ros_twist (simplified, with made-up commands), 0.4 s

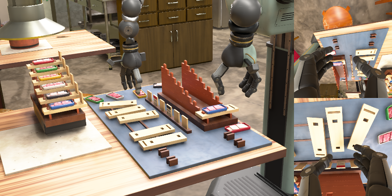R 568 -113 110, -2 0 -100, 2 -100 0, 54, tips 0 -37 145, 23 36 147, 0 35 147, -23 36 147. L 452 386 233, -6 -25 -97, 97 -23 0, 53, tips 0 36 144, 23 -34 146, 0 -34 146, -23 -34 146. Base. Camera 1080 1266 616, -36 -87 -35, -92 40 -5

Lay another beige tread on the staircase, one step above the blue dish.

right_twist: {linear: {x: 0.099, y: -0.136, z: -0.058}, angular: {x: 0.01, y: -0.05, z: -0.76}}
right_gripper: {position: 0.056}
right_thumb: {thumb_x: 0.000, thumb_y: 0.000, thumb_z: 0.000}
right_index: {index_x: 0.000, index_y: 0.000, index_z: 0.000}
right_middle: {middle_x: 0.000, middle_y: 0.000, middle_z: 0.000}
right_ring: {ring_x: 0.000, ring_y: 0.000, ring_z: 0.000}
left_twist: {linear: {x: 0.000, y: 0.000, z: 0.000}, angular: {x: 0.00, y: 0.00, z: 0.00}}
left_gripper: {position: 0.053}
left_thumb: {thumb_x: 0.000, thumb_y: 0.000, thumb_z: 0.000}
left_index: {index_x: 0.000, index_y: 0.000, index_z: 0.000}
left_middle: {middle_x: 0.000, middle_y: 0.000, middle_z: 0.000}
left_ring: {ring_x: 0.000, ring_y: 0.000, ring_z: 0.000}
cmd_vel: {linear: {x: 0.000, y: 0.000}, angular: {z: 0.000}}
